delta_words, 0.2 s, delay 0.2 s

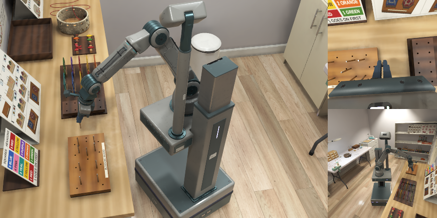R -342 1343 1234, -33 94 -6, -19 -1 98, 4. Base. Camera 1458, 3 71 70, 100 -4 0

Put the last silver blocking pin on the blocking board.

R right 31 down 14 near 56 tipaway 0 close 4 B500500500
